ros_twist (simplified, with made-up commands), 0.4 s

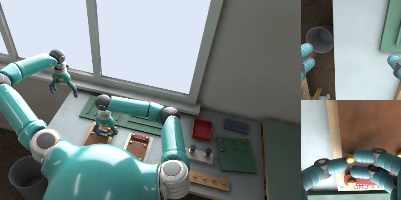R 388 131 41, 0 0 -100, -1 100 0, 5, tips 0 -13 130, 12 11 131, -12 6 130. L 527 405 130, 0 1 -100, -1 -100 -1, 106, tips 0 62 145, 12 -61 147, -12 -61 147. Base. Camera -392 -209 1158, 69 12 -71, 23 -97 7

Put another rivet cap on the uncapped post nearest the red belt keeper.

right_twist: {linear: {x: 0.000, y: 0.000, z: -0.009}, angular: {x: 0.00, y: 0.00, z: 0.00}}
right_gripper: {position: 0.001}
right_thumb: {thumb_x: 0.000, thumb_y: 0.000, thumb_z: 0.000}
right_index: {index_x: 0.000, index_y: 0.000, index_z: 0.000}
right_middle: {middle_x: 0.000, middle_y: 0.000, middle_z: 0.000}
left_twist: {linear: {x: 0.000, y: 0.000, z: 0.000}, angular: {x: 0.00, y: 0.00, z: 0.00}}
left_gripper: {position: 0.106}
left_thumb: {thumb_x: 0.000, thumb_y: 0.000, thumb_z: 0.000}
left_index: {index_x: 0.000, index_y: 0.000, index_z: 0.000}
left_middle: {middle_x: 0.000, middle_y: 0.000, middle_z: 0.000}
cmd_vel: {linear: {x: 0.000, y: 0.000}, angular: {z: 0.000}}
